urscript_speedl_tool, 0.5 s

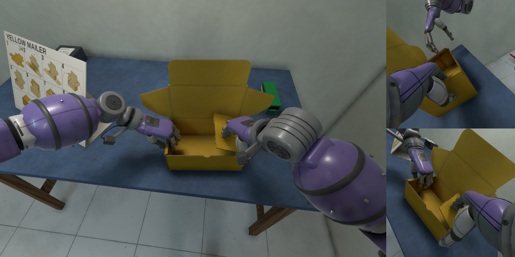R 113 445 279, 0 100 1, -32 -1 95, 82, tips 15 0 125, 21 97 126, 4 98 125, -12 97 122. L -79 527 335, 21 98 0, -98 21 0, 4, tips 15 -36 123, 20 -55 125, 4 -55 125, -12 -57 121. Base. Head 0 52. Camera 584, 0 79 62, 100 0 0

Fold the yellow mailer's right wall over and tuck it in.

speedl(in_tool([-0.034, 0.019, 0.011, -0.07, 0.01, -0.72]), a=5) # right
rq_move(37) # right
set_thumb([0.000, -0.005, -0.002]) # right
set_index([0.000, 0.000, 0.000]) # right
set_middle([0.000, 0.000, 0.000]) # right
set_ring([0.000, 0.000, 0.000]) # right
speedl(in_tool([0.000, 0.000, 0.000, 0.00, 0.00, 0.00]), a=5) # left
rq_move(255) # left
set_thumb([0.000, 0.000, 0.000]) # left
set_index([0.000, 0.000, 0.000]) # left
set_middle([0.000, 0.000, 0.000]) # left
set_ring([0.000, 0.000, 0.000]) # left
set_base([0.000, 0.000, 0.000])
set_head([0.00, 0.00])
